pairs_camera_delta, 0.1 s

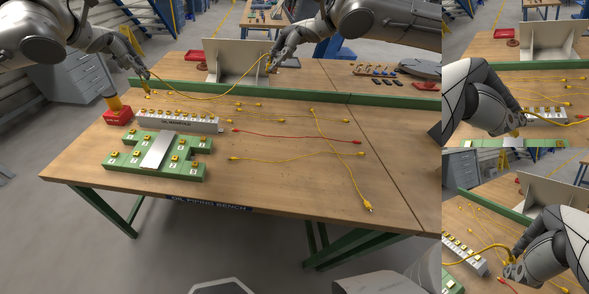R 148 -244 520, -51 65 56, -15 -71 68, 2, tips 16 37 135, 18 62 136, 7 49 68, -11 47 60. L -211 -205 482, 51 54 67, 15 71 -69, 0, tips 17 -43 135, 18 -53 135, 7 -48 68, -11 -47 60. Base. Head -9 46. Camera 539, 0 -69 -72

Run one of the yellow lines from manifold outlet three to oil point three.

R: position x=+0 y=+0 z=+0 grip=-2 thumb thumb_x=+2 thumb_y=+20 thumb_z=-7 index index_x=+3 index_y=-18 index_z=-7 middle middle_x=+0 middle_y=+0 middle_z=+0 ring ring_x=+0 ring_y=+0 ring_z=+0 | L: position x=+0 y=+0 z=+0 thumb thumb_x=+2 thumb_y=-19 thumb_z=-7 index index_x=+3 index_y=+18 index_z=-8 middle middle_x=+0 middle_y=+0 middle_z=+0 ring ring_x=+0 ring_y=+1 ring_z=-1 | base forward=-46 left=-33 turn_left=-4.4
